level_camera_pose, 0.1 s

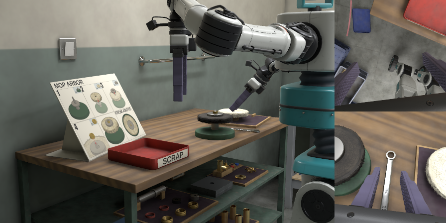R 302 302 1839, -59 76 27, 42 0 91, 41. L 37 152 1173, 0 100 0, 12 0 99, 128. Base. Camera 1227, 0 17 99, 100 1 0
R575576710441576527542500591041 L509538543500600500512500599128 B500500500

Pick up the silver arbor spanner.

R577580709441576527541500591052
